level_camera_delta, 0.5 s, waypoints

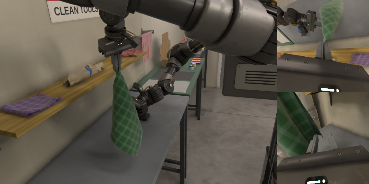R -116 429 780, -79 17 -59, -60 0 80, 30. L -95 199 731, -11 94 32, -79 11 -60, 2. Base. Camera 637, -3 38 92, 100 8 0

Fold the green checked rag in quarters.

R492501497501479500500 L500500500500500500498 B500500500
